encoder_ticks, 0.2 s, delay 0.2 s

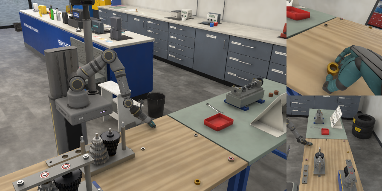R joints -71 49 -29 119 -7 -29 79, 407 339 823, 0 53 -85, 100 0 0, 23, tips 13 15 91, 14 64 91, 5 37 62. Torso joints 574. Base. Camera 1616 -606 1733, -74 53 -41, 59 81 0
1236,2605,1718,3397,1967,1719,2946,23,13,15,91,14,64,91,5,37,62,574,0,0,2048

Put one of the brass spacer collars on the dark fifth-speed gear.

1234,2612,1720,3391,1973,1719,2945,19,14,19,90,14,61,91,5,37,63,574,0,0,2048
